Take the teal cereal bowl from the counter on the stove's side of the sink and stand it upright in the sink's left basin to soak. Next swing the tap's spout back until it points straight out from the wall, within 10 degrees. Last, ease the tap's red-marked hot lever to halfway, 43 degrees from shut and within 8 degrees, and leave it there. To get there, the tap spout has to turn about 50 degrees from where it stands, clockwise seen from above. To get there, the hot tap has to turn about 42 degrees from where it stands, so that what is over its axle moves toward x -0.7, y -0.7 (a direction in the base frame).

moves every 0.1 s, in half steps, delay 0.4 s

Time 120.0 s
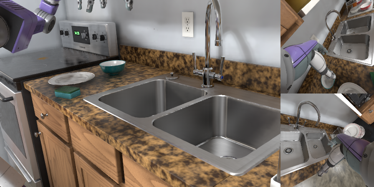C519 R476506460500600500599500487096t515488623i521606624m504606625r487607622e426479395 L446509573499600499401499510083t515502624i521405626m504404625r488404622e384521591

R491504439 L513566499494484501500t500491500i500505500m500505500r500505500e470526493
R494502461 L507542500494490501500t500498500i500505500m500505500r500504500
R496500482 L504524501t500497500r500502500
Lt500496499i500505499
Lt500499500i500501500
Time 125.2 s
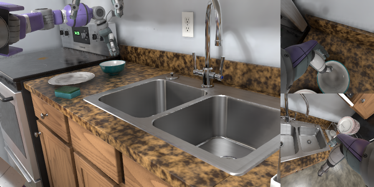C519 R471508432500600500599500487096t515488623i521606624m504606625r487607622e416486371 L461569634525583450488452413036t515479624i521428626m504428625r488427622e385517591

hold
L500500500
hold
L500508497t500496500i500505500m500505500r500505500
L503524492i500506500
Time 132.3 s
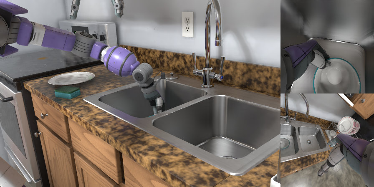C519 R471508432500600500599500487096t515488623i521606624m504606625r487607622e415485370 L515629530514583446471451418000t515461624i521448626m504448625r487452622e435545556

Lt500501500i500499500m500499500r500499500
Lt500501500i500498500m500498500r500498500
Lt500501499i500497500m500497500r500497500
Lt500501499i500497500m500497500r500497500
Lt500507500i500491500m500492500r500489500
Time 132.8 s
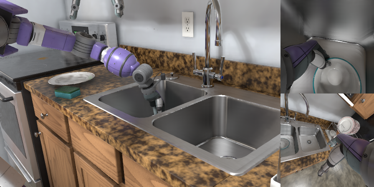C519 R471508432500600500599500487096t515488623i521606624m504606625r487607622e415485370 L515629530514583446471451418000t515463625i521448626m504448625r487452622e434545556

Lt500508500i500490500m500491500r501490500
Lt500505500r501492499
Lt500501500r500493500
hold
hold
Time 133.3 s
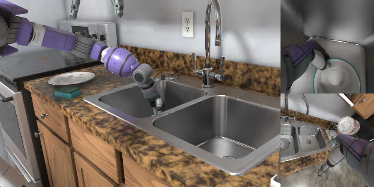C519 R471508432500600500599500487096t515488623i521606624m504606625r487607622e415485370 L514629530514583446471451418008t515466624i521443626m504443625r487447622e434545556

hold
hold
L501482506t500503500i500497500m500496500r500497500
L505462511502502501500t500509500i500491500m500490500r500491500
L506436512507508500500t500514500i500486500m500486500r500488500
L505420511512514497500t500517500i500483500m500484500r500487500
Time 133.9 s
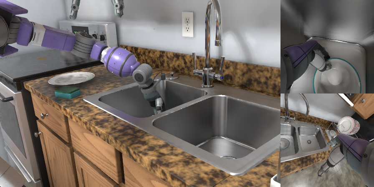C519 R471508432500600500599500487096t515488623i521606624m504606625r487607622e415485370 L514629530514583446471451418020t515471624i521436626m504436626r487435622e434545556

L502420504518520496500t500517500i500484499m500484500r500485500
L501430496520526497500r500488500e502458514
R500500500 L500436490522530497500r500492500
L499438492522528497500
L499438492522528497500
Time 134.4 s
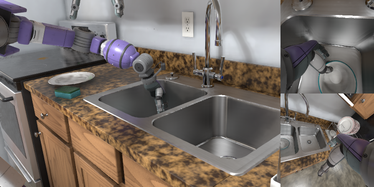C519 R471508432500600500599500487096t515488623i521606624m504606625r487607622e415485370 L515616533512586450466456417048t515484625i521421626m504422626r487423622e433539561

L500440493521528495500
L503438490521530495500
L502442487522530497500
L502446484522528497500
L506450482522528497500
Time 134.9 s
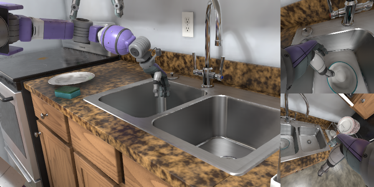C519 R471508432500600500599500487096t515488623i521606624m504606625r487607622e415486371 L515598532504594467443475422070t515496624i521411625m504411626r487410622e433530564

L509454477522528497500e510474490
L513458472522528497500
L516464472521528495500
L516468467521528495500
L519470464524528495500
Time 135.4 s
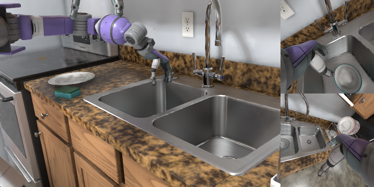C519 R470508432500600500599500487096t515488623i521606624m504606625r487607622e415486371 L516583529502599486423493437070t515496624i521411625m504411626r487410622e434524564

L520474463524528495500
L522476464522528497500
L520476463522528497500
L521474461522528494500
L521476461522530494500e513480475
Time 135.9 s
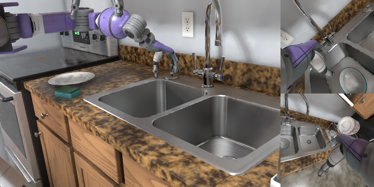C519 R471508432500600500599500487096t515488623i521606624m504606625r487607622e415485371 L520573521505600507409507460070t515496624i521411625m504411626r487410622e438519559

L520476463522530497500
L522476464522528497500
L520478463521528495500
L520474463522528494500
L520474463522528494500
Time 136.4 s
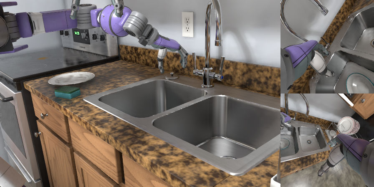C519 R471508432500600500599500487096t515488623i521606624m504606625r487607622e415485371 L526566512514596526402517489070t515496624i521411625m504411626r487410622e443515551

L520476463522528497500
L520478465522528497500
L520478465521528495500
L519476464522528494500
L518476466522528494500
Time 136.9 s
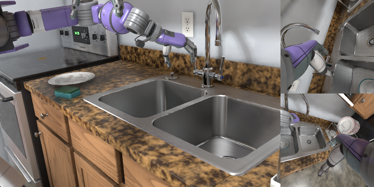C519 R471508432500600500599500487096t515488623i521606624m504606625r487607622e415485370 L532559502527588540404520520070t515496624i521411625m504411626r487410622e446512544

L519478464522530497500e507484478
L520476465522528497500e505482476
L519476467521528495500e505484476
L520474465522528494500
L522482467522528497500
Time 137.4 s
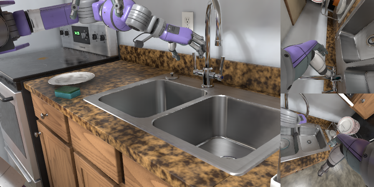C519 R471508432500600500599500487096t515488623i521606624m504606625r487607622e415485370 L538552493542576549414517549070t515496624i521411625m504411626r487410622e448509538

L526482472522528497500
L537478490516522495500
L548486508512516497500
L554494525506510499500
L554498532
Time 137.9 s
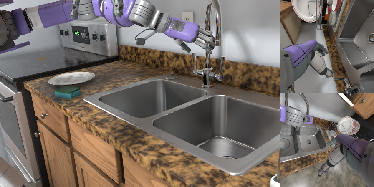C519 R470508432500600500599500487096t515488623i521606624m504606625r487607622e415485370 L545545483558564550431506572070t515496624i521411625m504411626r487410622e450505531

L544498532
L534500525501500498500
L519500514
L506500505
hold
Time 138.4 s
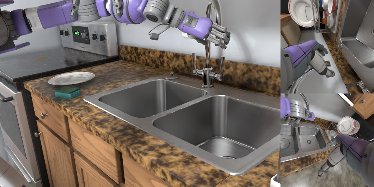C519 R471508432500600500599500487096t515488623i521606624m504606625r487607622e415485370 L558541486566558548442500581070t515496624i521411625m504411626r487410622e451506524

hold
L486500509
L469500519
L453500527e484478573
L444500529e478474573
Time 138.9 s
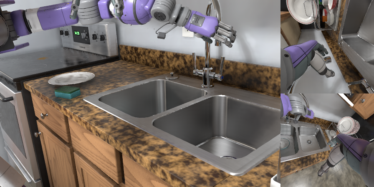C519 R471508432500600500599500487096t515488623i521606624m504606625r487607622e415485370 L563541489567557548442500581070t515496624i521411625m504411626r487410622e452509521

L438502527e473482574
L437498526
L438500527
L440498528i499503501
L441500533
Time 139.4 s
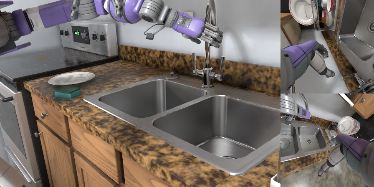C519 R471508432500600500599500487096t515488623i521606624m504606625r487607622e416486370 L552542495567557548442500581072t515496624i522409625m504410626r487410622e449505535

L444500539i499503501
L448500544i499503500
L451500543i499503500e461496550
L460500538
L470500530i500502500
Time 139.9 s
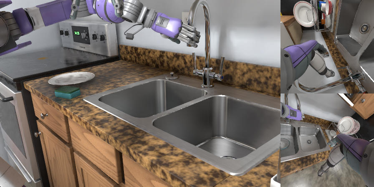C519 R471508432500600500599500487096t515488623i521606624m504606625r487607622e415486371 L535542503567557548442500581071t515496624i521410626m504411626r487410622e440503553

L485500517
L497500508
hold
L500500500i501500500
L501500496
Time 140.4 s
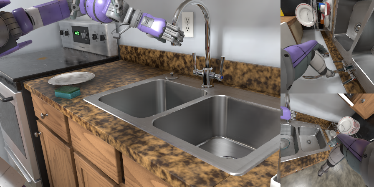C519 R470508432500600500599500487096t515488623i521606624m504606625r487607622e415486370 L524542512567557548442500581070t515496624i520412626m504411626r487410622e431504566

L503500480
L498500462497500500500i500499500
L471500444494496501500
L441500439490492500500
L429502458481488499500e499500502
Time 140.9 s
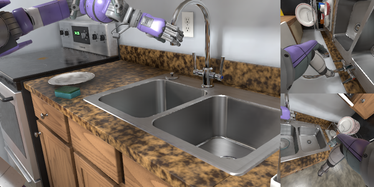C519 R470508432500600500599500487096t515488623i521606624m504606625r487607622e415486371 L524542512567557548442500581070t515496624i521412626m504411626r487410622e430504566

L433506486474484501500e487506518
L451510519469482502500e474514533
L471512543469480502500
L477512555470480500500
L479512556468480499500
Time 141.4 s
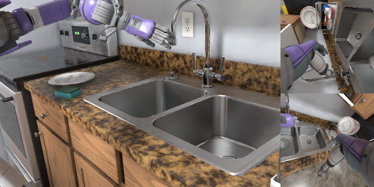C519 R470508432500600500599500487096t515488623i521606624m504606625r487607622e415485371 L511542500563562546436509576070t515496624i521411626m504411626r487410622e433503563

L480514555467480501500
L481514556469480502500
L493514557470482500500
L512516558470482500500
L543518564470480500500
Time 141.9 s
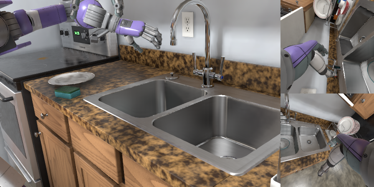C519 R470508432500600500599500487096t515488623i521606624m504606625r487607622e415485370 L503546512556575536423530557070t515496624i521411626m504411626r487410622e423509574

L569520565473482500500
L584520561476484499500e517502490
L590520556478486499500e530498482
L591518555480488500500
L593518553480488500500
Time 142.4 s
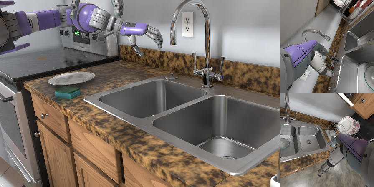C519 R470508432500600500599500487096t515488623i521606624m504606625r487607622e415485370 L507550528550584522415542531070t515496624i521411626m504411626r487410622e412515582

L593518553481488499500
L590520553481488499500
L577520547488492499500
L562522538494494498500
L539530524e527506470
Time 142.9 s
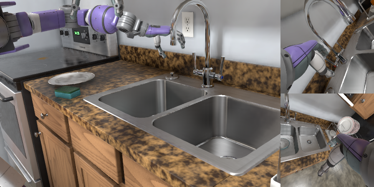C519 R470508432500600500599500487096t515488623i521606624m504606625r487607622e416486371 L532556543547588510412546511070t515496624i521411626m504411626r487410622e420516577

L522538514
L510540507
L503538502500500500500
L502522501
hold
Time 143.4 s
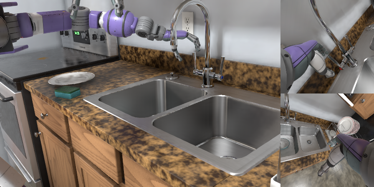C519 R471508432500600500599500487096t515488623i521606624m504606625r487607622e416486371 L548563553547588505412547501070t515496624i521411626m504411626r487410622e432518567

L500500497
hold
L498500499
L490502493
L480502483
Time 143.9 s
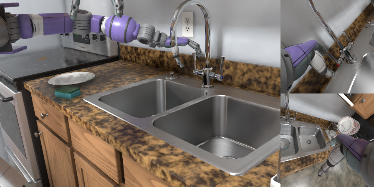C519 R471508432500600500599500487096t515488623i521606624m504606625r487607622e415486371 L549570554547588505412547501070t515496624i521411626m504411626r487410622e433522565

L475502479
L472506477
L471508479i499503500
L469510478
L471512479i499504500m501504500
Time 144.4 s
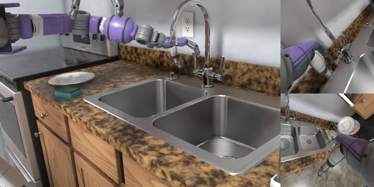C519 R471508432500600500599500487096t515488623i521606624m504606625r487607622e415486371 L546570551547588505412547501072t515496624i521408625m504411626r487410622e432523567

L475514479m502507500
L482514484m503509500
L485512489i498503500m503511499
L487512491m504513499
L487512491i497501500m504515499
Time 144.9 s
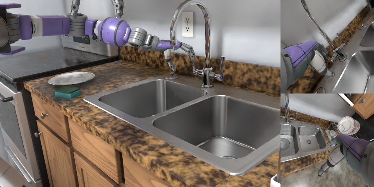C519 R471508432500600500599500487096t515488623i521606624m504606625r487607622e416486371 L539572546547588506412547501074t515496624i522410625m502404625r487410622e427525571

L490510493i497499500m504516499
Lm505517499
Li497499500m505516499
Lm503514499
hold
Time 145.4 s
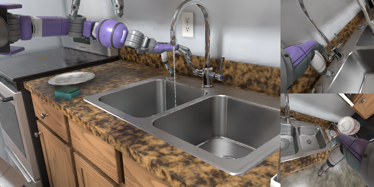C519 R471508432500600500599500487096t515488623i521606624m504606625r487607622e416486371 L536573543548588506412548501073t515496624i522413625m501404625r487410622e425526572

Li499501500m501510499
Lm501509500
Lm500508500
Li500501500
Lm500507499
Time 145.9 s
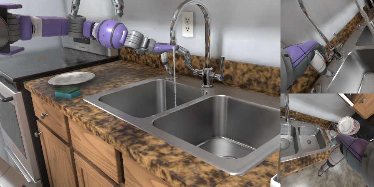C519 R471508432500600500599500487096t515488623i521606624m504606625r487607622e415486371 L536574543547588505412547501069t515496624i520410625m506413625r487410622e425526572

Li501501500m499506499
Lm499505499
Li501501500
Lm500504500
Li501501500m500503500
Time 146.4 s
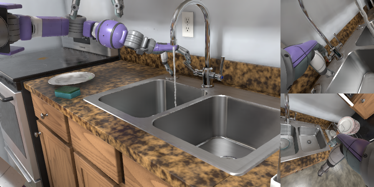C519 R471508432500600500599500487096t515488623i521606624m504606625r487607622e415486371 L536573543547588505412547501069t515496624i519411625m506414625r487410622e425526572

Lm500502500
Lm500501500
L500504500
Lm500501500
Lm500499500
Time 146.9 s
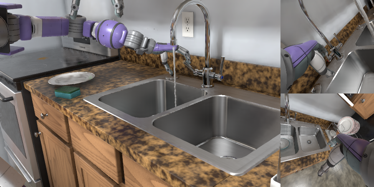C519 R471508432500600500599500487096t515488623i521606624m504606625r487607622e415486371 L536574543547588505412547501069t515496624i521411625m504414625r487410622e425526572

hold
Lm500499500
Lm500499500
Li499502501
Lm500499500
